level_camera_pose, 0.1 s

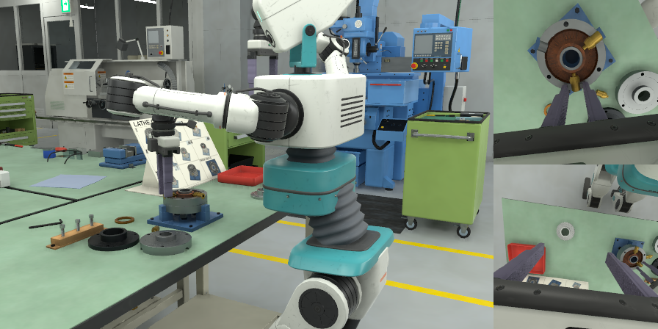R 54 84 1647, 0 100 0, -50 0 -86, 128. L -239 357 1398, 0 100 -1, 50 0 -86, 30. Base. Camera 1256, 0 20 98, 100 0 0
R513521662500600500450500414128 L440589600500600499550500414030 B500500500

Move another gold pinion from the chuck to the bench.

L440590599500600500550500414000
